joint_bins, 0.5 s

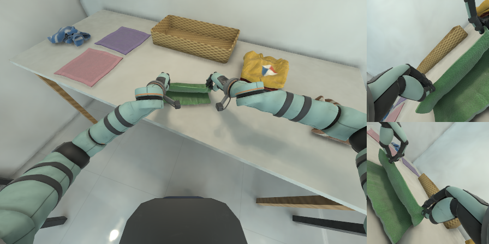R joints 65 59 -59 111 31 -51 77, 615 -112 61, 41 19 -89, 80 38 46, 0, tips 13 40 102, 18 48 106, 4 39 101. L joints 53 29 -39 109 24 -90 80, 615 67 62, 45 -4 -89, -89 9 -45, 0, tips 12 -43 100, 18 -40 103, 5 -48 106. Torso joints 153. Base. Head 0 45. Camera 201 -1 467, 51 0 -86, 0 -100 0

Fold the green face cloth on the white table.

92 122 139 143 80 127 144 0 128 128 128 128 128 128 128 128 128 103 131 114 143 87 142 141 0 128 128 128 128 128 128 128 128 128 128 128 128 128 128 128
